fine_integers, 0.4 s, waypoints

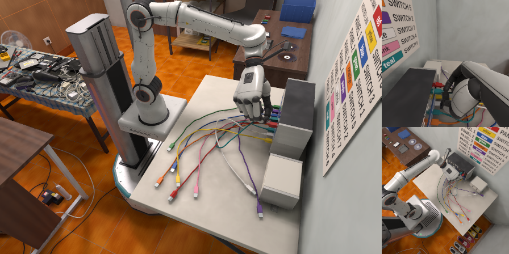R 634 -117 114, 49 -15 -86, -24 -97 4, 0, tips 23 57 155, 26 77 157, 9 62 103, -14 57 91, -30 56 82. Base. Camera 618 -735 698, -29 62 -73, 93 37 -5
63355,-11718,11404,29147,-3326,8044,0,2264,5681,15523,2608,7705,15734,946,6199,10254,-1391,5746,9093,-3016,5581,8224,0,0,0

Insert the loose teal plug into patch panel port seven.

64618,-11823,11587,29112,-3305,8070,0,2711,7461,14529,2999,5948,14661,951,6138,9589,-1383,5821,8478,-2978,5757,7690,6,-1,-1
